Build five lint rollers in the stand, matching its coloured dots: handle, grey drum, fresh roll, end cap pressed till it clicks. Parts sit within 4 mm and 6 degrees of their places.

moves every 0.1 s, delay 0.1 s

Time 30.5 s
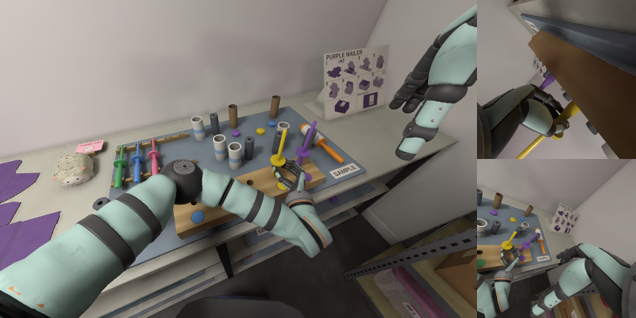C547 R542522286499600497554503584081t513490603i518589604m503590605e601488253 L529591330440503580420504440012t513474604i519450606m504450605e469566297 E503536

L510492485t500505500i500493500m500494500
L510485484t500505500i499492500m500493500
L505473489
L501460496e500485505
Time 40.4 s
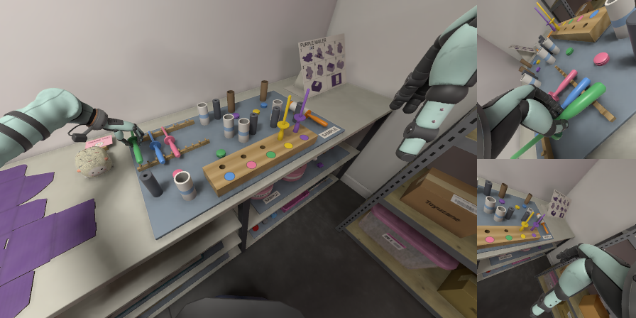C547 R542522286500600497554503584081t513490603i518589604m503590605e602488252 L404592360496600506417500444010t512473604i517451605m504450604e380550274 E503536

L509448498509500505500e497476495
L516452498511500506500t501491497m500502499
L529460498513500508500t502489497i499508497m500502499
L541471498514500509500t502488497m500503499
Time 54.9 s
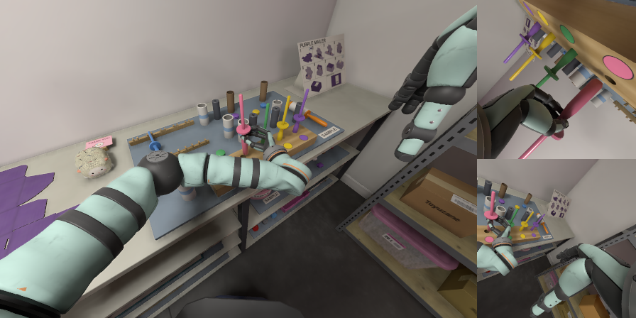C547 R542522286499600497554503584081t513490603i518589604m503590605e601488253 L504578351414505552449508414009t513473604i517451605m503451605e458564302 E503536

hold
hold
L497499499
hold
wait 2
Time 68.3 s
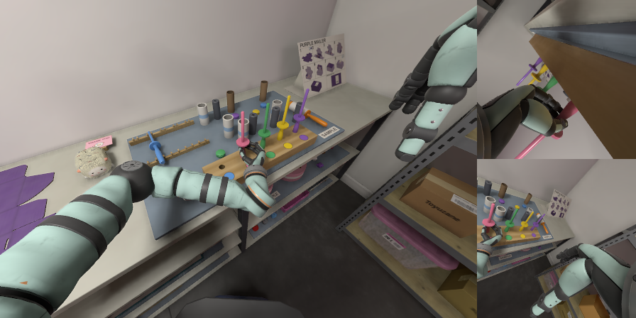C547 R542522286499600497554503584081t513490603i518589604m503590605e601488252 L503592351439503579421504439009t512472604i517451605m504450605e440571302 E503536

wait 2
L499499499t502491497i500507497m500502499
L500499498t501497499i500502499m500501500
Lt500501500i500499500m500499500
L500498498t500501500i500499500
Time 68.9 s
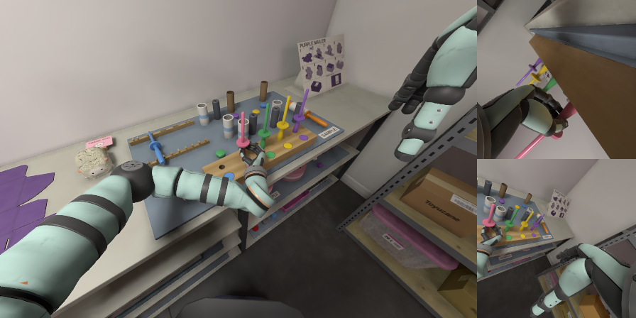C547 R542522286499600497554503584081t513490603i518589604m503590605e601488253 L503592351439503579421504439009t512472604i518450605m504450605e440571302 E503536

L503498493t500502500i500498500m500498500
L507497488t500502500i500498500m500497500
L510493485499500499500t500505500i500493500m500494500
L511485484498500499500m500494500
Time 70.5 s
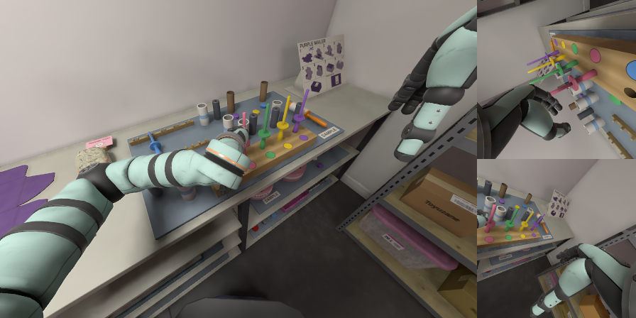C547 R542522286499600497554503584081t513490603i518589604m503590605e602488253 L489571340447545572420502440025t513479604i518442605m504442605e423571300 E503536

L460499502487501491500
L457499506485501490500
L457499510485500490500
L458499513485500490500
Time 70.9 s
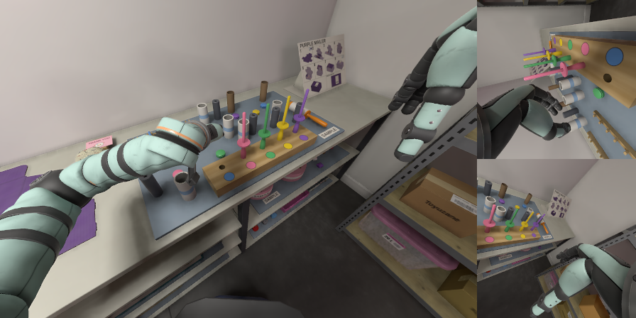C547 R542522286499600497554503584081t513490603i518589604m503590605e602488253 L472572342456565562419501441025t513479604i518442605m504442605e405569293 E503536

L458499516485501490500
L459498519485501490500
L459498521485500490500
L459499521486500490500
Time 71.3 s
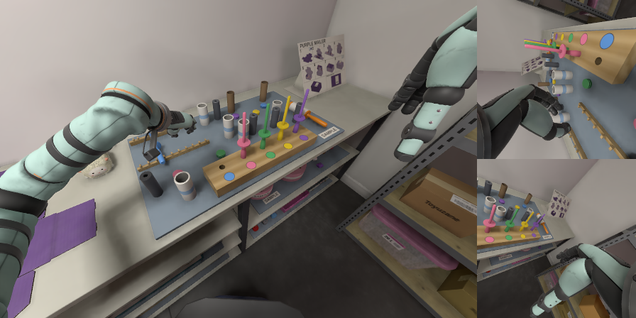C547 R542522286500600497554503584081t513490603i518589604m503590605e602488253 L454572348468584544419500442025t513479604i518442605m504442605e391565284 E503536

L459500521486501490500e494499495
L459501522485501490500e500499501
L459505522485501490500e505497506
L460510522486500490500
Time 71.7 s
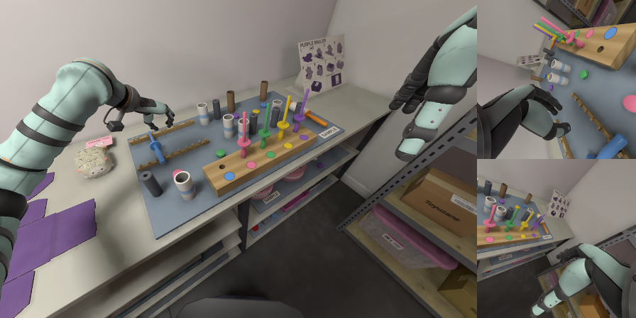C547 R542522286500600497554503584081t513490603i518589604m503590605e602488253 L436573358483596524418500443025t513479604i518442605m504442605e388563281 E503536

L462520520487500491500
L466530518488500493500
L477538512491500495500
L488540506495500498500
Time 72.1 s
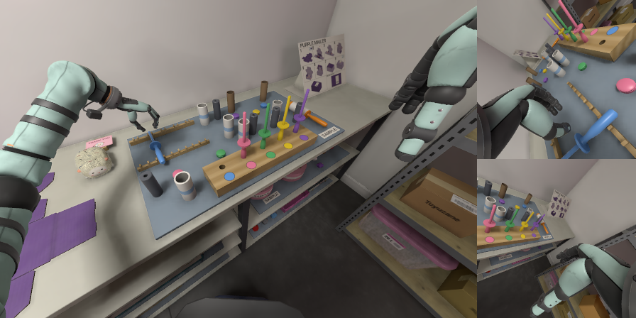C547 R542522286500600497554502584081t513490603i518589604m503590605e602488252 L419582366499600503417501444025t513479604i518442605m504442605e392562286 E503536

L495532502498500500500
L499520499
L501509498
hold
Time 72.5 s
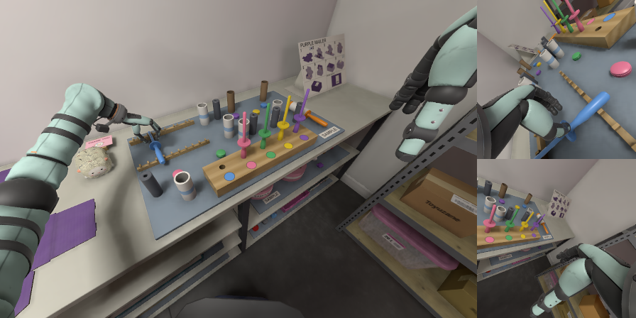C547 R542522286500600497554503584081t513490603i518589604m503590605e602488252 L416597368502600498417500444025t513479604i518442605m504442605e395567287 E503536

hold
hold
hold
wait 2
L502498498
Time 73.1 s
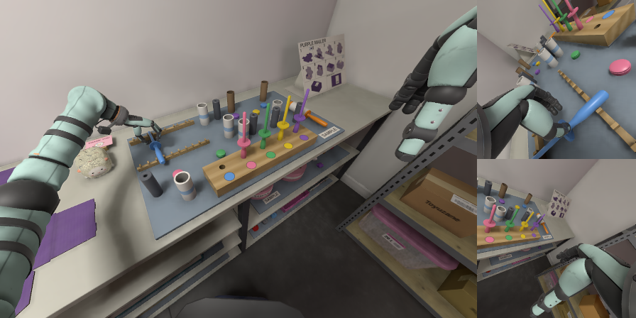C547 R542522286500600497554503584081t513490603i518589604m503590605e602488252 L416598368501600498417500444025t513479604i518442605m504442605e395568287 E503536

hold
hold
hold
L501503499501500501500
L501509500503501502500
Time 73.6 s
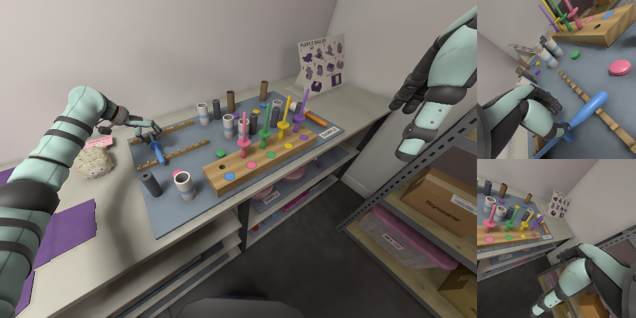C547 R542522286500600497554503584081t513490603i518589604m503590605e602488252 L416598368501600498417500444025t513479604i518442605m504442605e395568286 E503536

L501514499
L501516499501500501500
L501514499
L501511499t500498500i500502500m500502500
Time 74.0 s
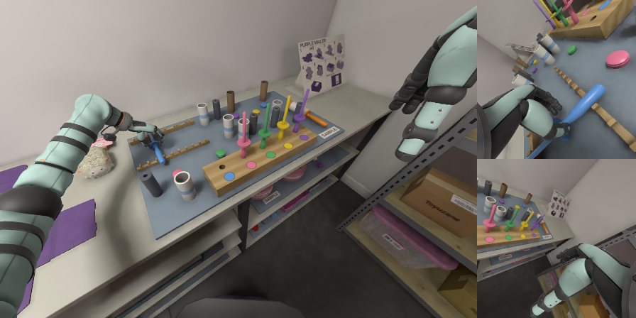C547 R542522286500600497554503584081t513490603i518589604m503590605e602488252 L416604368499600501417500444025t513479604i518442605m504442605e395571285 E503536

L501506499t500496500i500505500m500504500
Lm500504500
Lt500496500i500505500m500504500
L500498498i500505500m500504500
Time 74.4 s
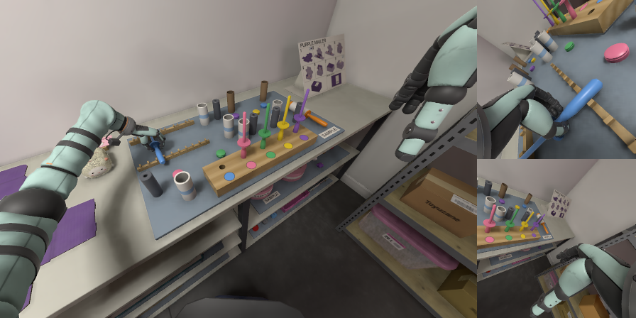C547 R542522286500600497554503584081t513490603i518589604m503590605e602488252 L416608368499600501417500444018t513476604i518445605m504445605e396573285 E503536

Lt500497500i500505500m500504500
Lt500497500i500505500m500504500
L501497499t500501500i500501500m500505500
L501490499t500497499i500503499m499500500
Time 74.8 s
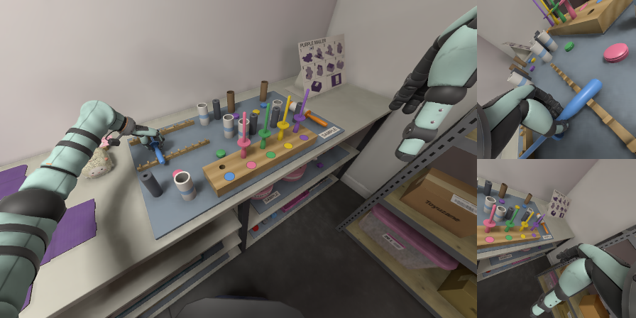C547 R542522286500600497554503584081t513490603i518589604m503590605e602488252 L416608368499600501417500444012t513474604i518450606m504450605e396573285 E503536

L501481499t501492498i500505498m500500499
L501469498502499502500t501487496i499507497m500501498
L501458498504499504500
L501450498506498506500i499508497m500503499
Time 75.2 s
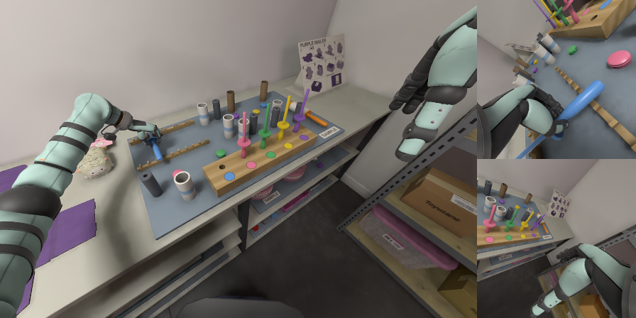C547 R542522286500600497554503584081t513490603i518589604m503590605e602488252 L416600368497600502417499444010t513473604i518451605m504450605e394570285 E503536

L502446497507497507500t501489497i500509497m500504499
L502444497507497507500
L502445497508497508500
L505446496509497509500t501488496m500503499
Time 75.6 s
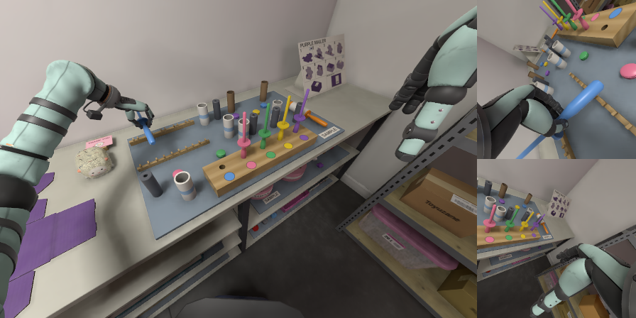C547 R542522286500600497554503584081t513490603i518589604m503590605e602488252 L416577368487598512420497440009t513473604i518451605m503451605e390560285 E503536

L509446493509496510500
L514451488511496511500
L520458484512496513500
L525467481512495513500
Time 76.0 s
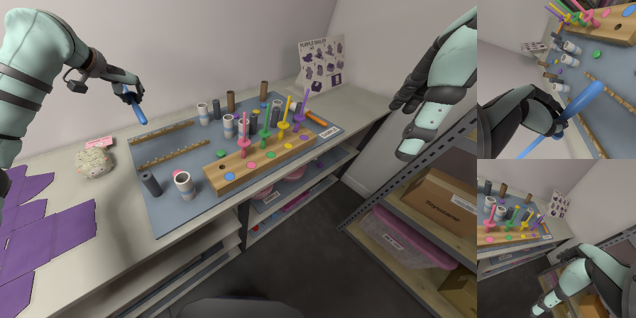C547 R542522286500600497554503584081t513490603i518589604m503590605e602488252 L419555366471592525424494435009t513472604i518451605m503451605e389549284 E503536

L529477479513495513500
L533486477513495512500
L535492475512495512500e509495508
L536496474511496513500
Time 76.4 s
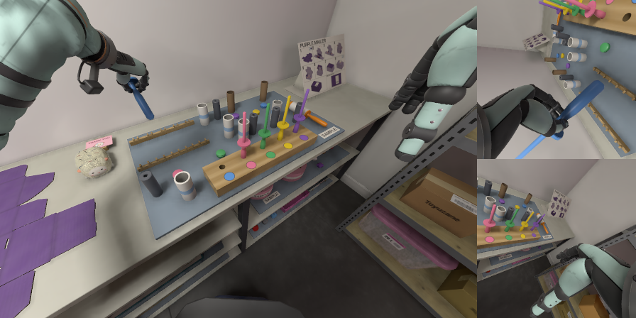C547 R542522286500600497554503584081t513490603i518589604m503590605e602488253 L431544358451578539431493428009t513472604i518451605m503451605e388544284 E503536

L537499473512496513500
L538501473512495513500
L538501475512495512500
L539501477511495512500
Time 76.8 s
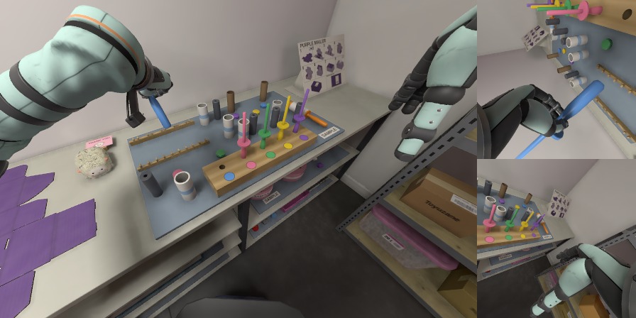C547 R542522286500600497554503584081t513490603i518589604m503590605e602488253 L447543346433557548438493422009t513472604i518451605m503451605e395540290 E503536

L540501479511495513500e541471519
L540500483512495513500e545455513
L538500487512495512500e551448507
L531500493510496509500e548458501
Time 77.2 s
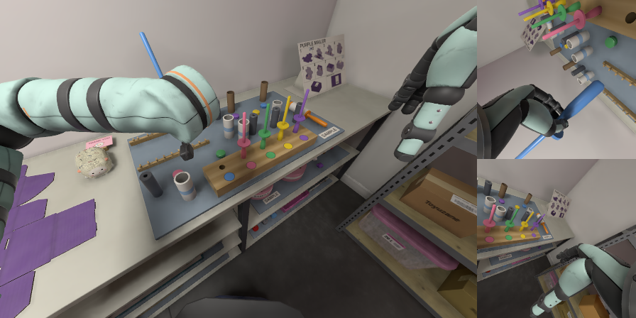C547 R542522286500600497554503584081t513490603i518589604m503590605e602488252 L464543338421533551445496417009t513472604i518451605m503451605e413525297 E503536

L524499497507497507500e540470498
L517501500505498505500e532480497
L515504501504498504500e530486497
L518515502505498505500e540491498
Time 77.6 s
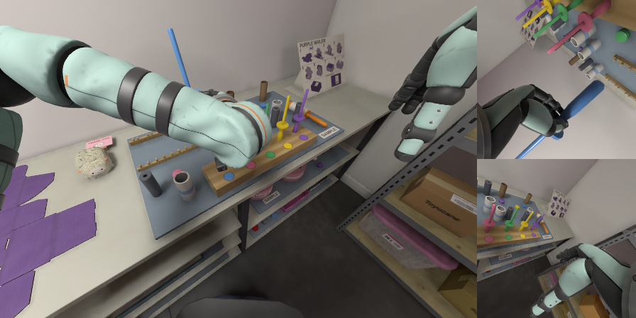C547 R542522286500600497554503584081t513490603i518589604m503590605e601488253 L475543337415516550450501414009t513472604i518451605m503451605e431509297 E503536

L522528503506498506500e552495497
L519540502505499505500e555502496
L513548501503499503500e547516500
L506549500502499502500e535527505
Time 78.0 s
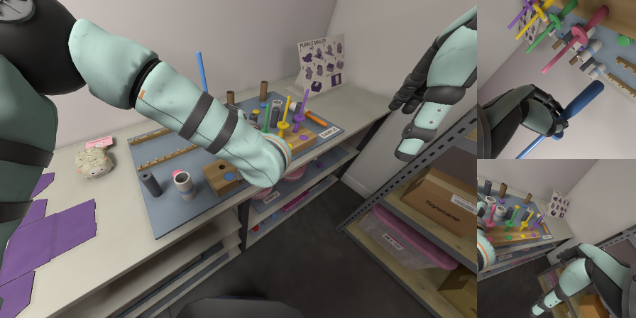C547 R542522286500600497554503584081t513490603i518589604m503590605e601488253 L483555339412505548453504412009t513472604i518451605m503451605e454506295 E503536

L501546499e522531508
L499535499
L499522498
L499509498
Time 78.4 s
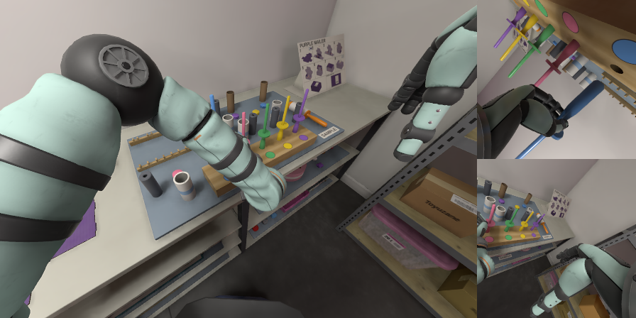C547 R542522286500600497554503584081t513490603i518589604m503590605e601488253 L485575339412502547454504412009t513472604i518451605m503451605e466517296 E503536

hold
hold
hold
hold
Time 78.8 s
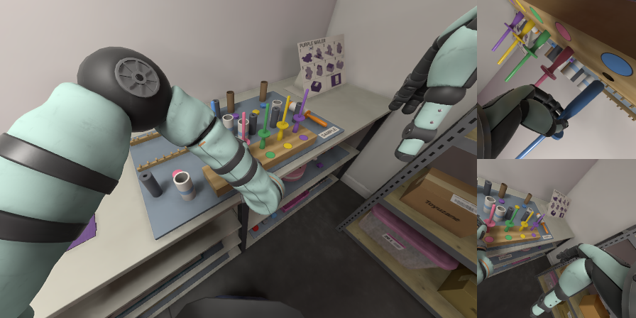C547 R542522286499600497554503584081t513490603i518589604m503590605e601488253 L485578339412502547453504412009t513472604i518451605m503451605e467519297 E503536

hold
hold
L498499499t502488496i499509497
hold
hold
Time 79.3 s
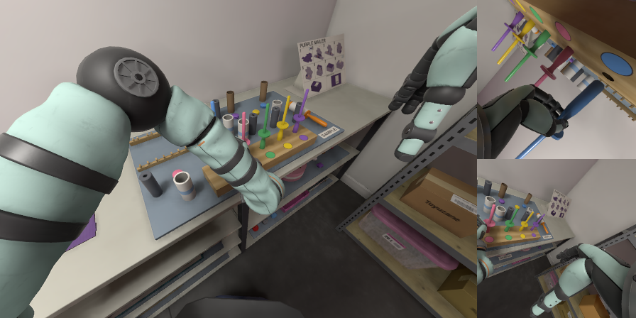C547 R542522286499600497554503584081t513490603i518589604m503590605e601488253 L485578339412502547453504412009t513472604i518451605m503451605e466519297 E503536

hold
L499504498
L499509498
L499509499
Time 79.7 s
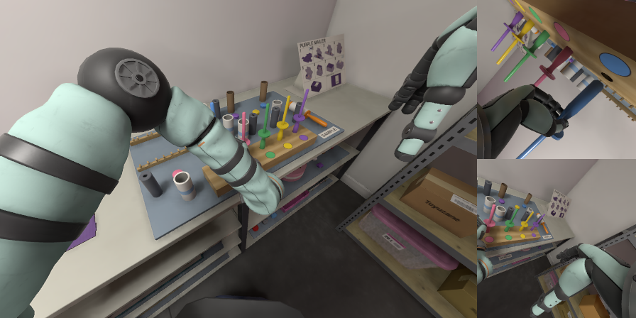C547 R542522286499600497554503584081t513490603i518589604m503590605e601488253 L485579339412502547453504412009t513472604i517451605m503451605e467520297 E503536

L499508499
L499508499
L499510499
L499515498
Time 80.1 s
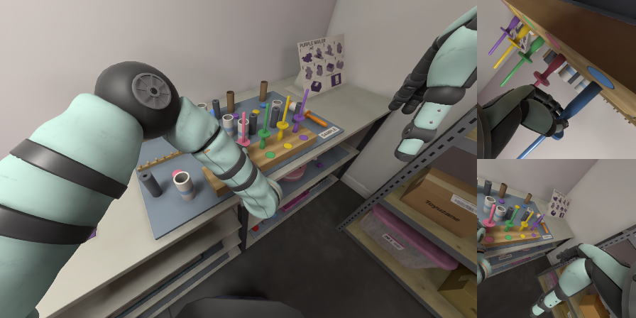C547 R542522286499600497554503584081t513490603i518589604m503590605e601488253 L485583339412502547453504412009t513472604i517451605m503451605e468523297 E503536

L499519498e502519504
L499515499
L499510499
hold
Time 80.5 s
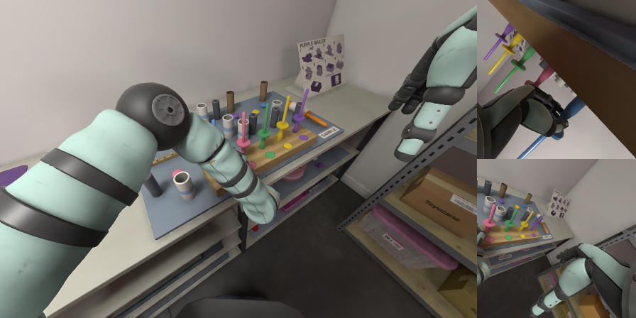C547 R542522286499600497554503584081t513490603i518589604m503590605e601488253 L485591339412502547453504412009t513472604i517451605m503451605e470529298 E503536

hold
L498499499
hold
L499499499t502491497i500507497m500502499
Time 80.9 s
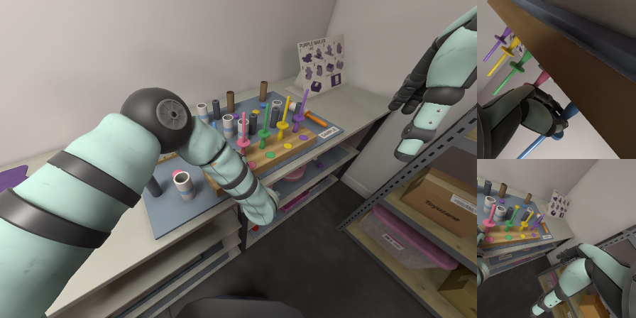C547 R542522286499600497554503584081t513490603i518589604m503590605e601488253 L485592339412502547453504412009t512472604i517451605m503451605e470530299 E503536

Lt501497499i500502499m500501499
L500498498t500501500i500499500m500499500
Lt500501500i500499500m500499500
L500498498t500502500i500498500m500498500
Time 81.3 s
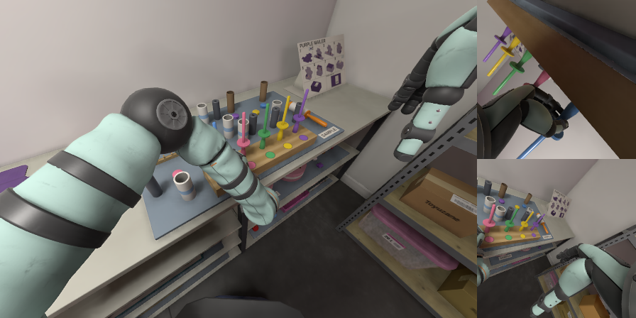C547 R542522286499600497554503584081t513490603i518589604m503590605e601488253 L485592339412502547453504412010t512473604i517450605m503450605e471530299 E503536

L506498495t500502500i500498500m500497500
L512497492t500505500i500493500m500493500
L515492490i500493500m500493500
L515485490
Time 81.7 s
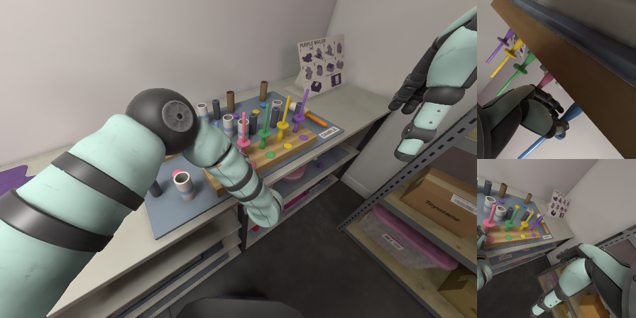C547 R542522286499600497554503584081t513490603i518589604m503590605e601488253 L488592337412502547453504412017t512476604i517447605m503447605e474530297 E503536

L509471493e499482496
L501458497e488472498
L498450499e483466496
L498446499e485462491
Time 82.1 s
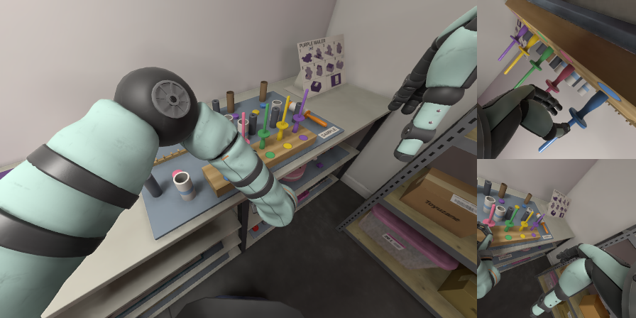C547 R542522286499600497554503584081t513490603i518589604m503590605e601488253 L492580335412502547453504412025t512479604i518442605m503442605e473521295 E503536

L499444499e486461487
L498446497e483466488
L491453492501497500500e484470487
L483462485501495500500
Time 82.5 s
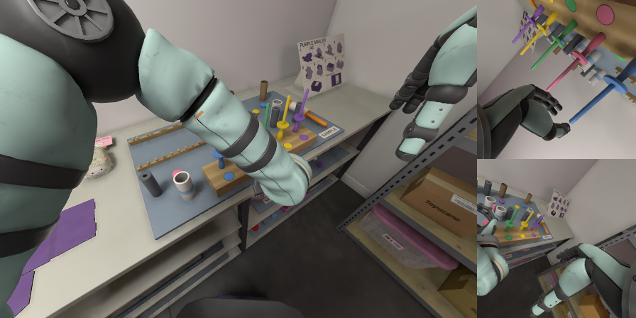C547 R542522286499600497554503584081t513490603i518589604m503590605e601488252 L492557335412503547453504412025t512479604i518442605m503441605e466504289 E503536

L474476476500492500500
L466488470500489500500
L463495467500488500500
L465498468500488500500e503482479
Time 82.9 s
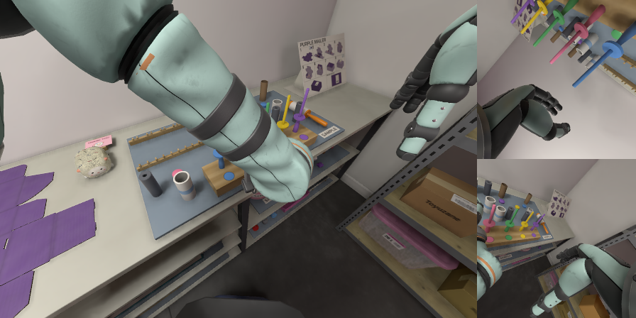C547 R542522286499600497554503584081t513490603i518589604m503590605e601488252 L481545325407502538463504407025t512479604i518442605m503441605e463489279 E503536

L473499476500490500500e503489486
L482500485500493500500e502494492
L491501492
L496500497
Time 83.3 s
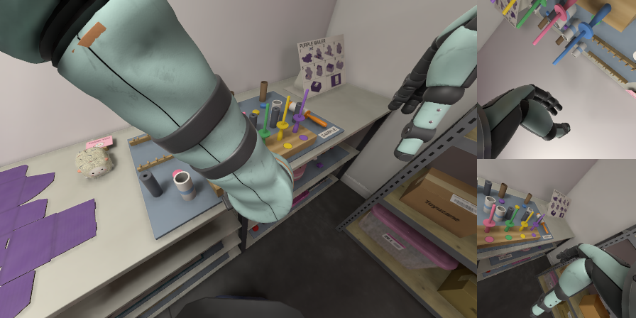C547 R542522286499600497554503584081t513490603i518589604m503590605e601488253 L470545314403502525475504403025t512479604i518442605m503441605e464484272 E503536

hold
hold
hold
B503496503
B509488509
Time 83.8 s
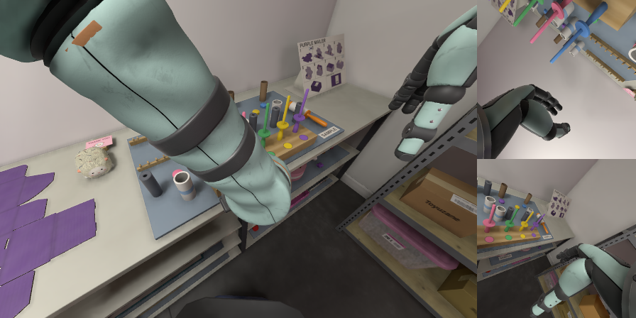C547 R542522286499600497554503584081t513490603i518589604m503590605e601488253 L469545314403502524476504403025t512479604i518442605m503441605e464483271 E503536

B516480515
B522472521
L505499502 B527465526
B532460530
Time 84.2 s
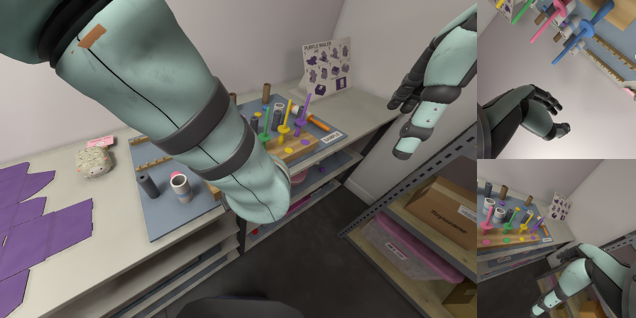C547 R542522287500600497554502584081t513490603i518589604m503590605e603488254 L469546314403503524476504403025t512479604i518442605m503441605e466484273 E503536

B536456534
B539452537
B540449538
B541449539
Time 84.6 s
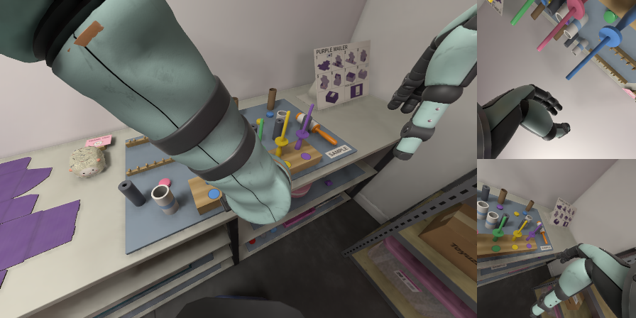C547 R542522287500600497554502584081t513490603i518589604m503590605e602488253 L469545314403502524476504403025t512479604i518442605m503441605e465483272 E503536

B541450539
B540451537
B537454535
B533459532
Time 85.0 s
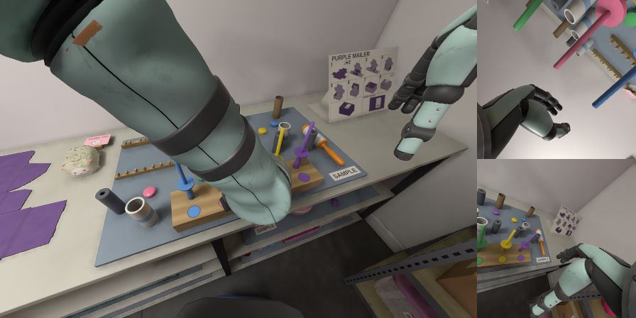C547 R542522286499600497554503584081t513490603i518589604m503590605e601488253 L469545314403502524476504403025t512479604i518442605m503441605e464483271 E503536

B528464527
B523471522
B517478517
B511486510
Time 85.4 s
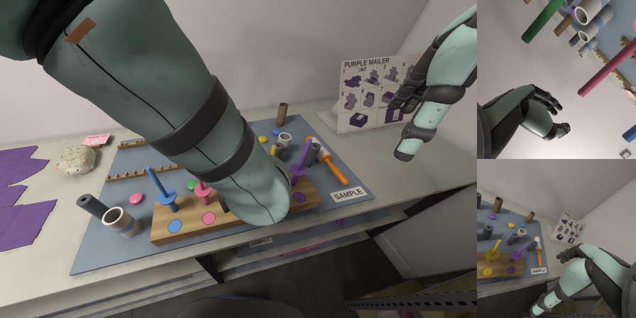C547 R541522286499600497554503584081t513490603i518589604m503590605e600487252 L469545313403502524476504403025t512479604i518442605m503441605e463483270 E503536

B505494504
hold
hold
hold
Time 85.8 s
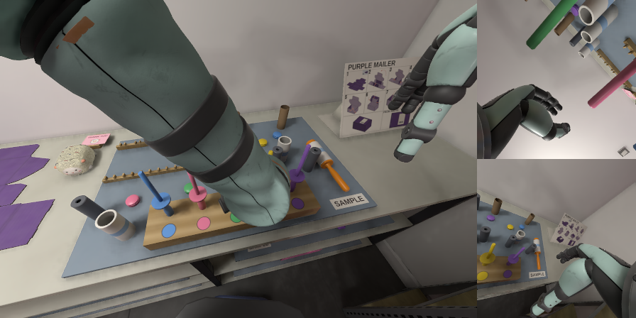C547 R541522286499600497554503584081t513490603i518589604m503590605e600487252 L468545313403502524476504403025t512479604i518442605m503441605e464483270 E503536

hold
hold
hold
hold
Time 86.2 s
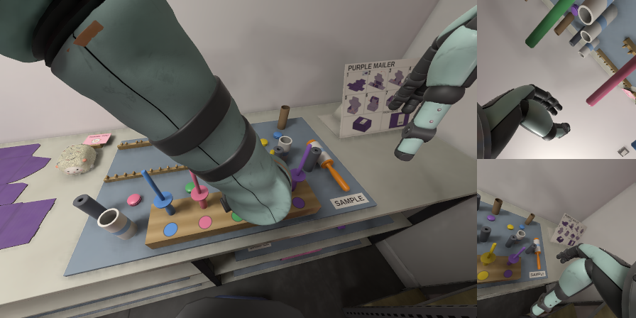C547 R542522286499600497554503584081t513490603i518589604m503590605e601488253 L469545314403502524476504403025t512479604i518442605m503441605e464483271 E503536

hold
R500504504t500505501i500495501m500495500
R503511512t500510501i500490501m500489500
R507520521t500511501i500488501m500488500
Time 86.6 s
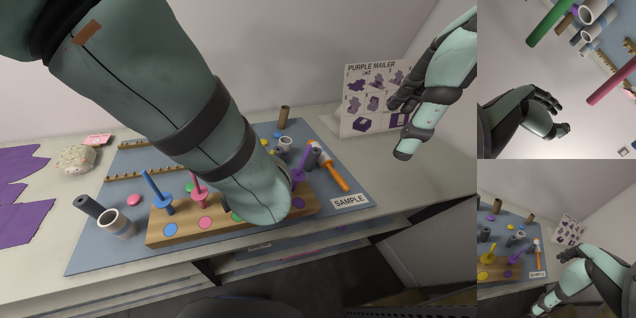C547 R542523287500600497554502584081t513491604i518588605m503589605e602489254 L469545314403502524476504403025t512479604i518442605m503441605e465483271 E503536

R510528529t500512500i500488500m500488500
R512533534501500500500t500511500i500489500m500488500
R512534535t500504500i500499500m500499500
R511535535t501518498i500489499m500493499
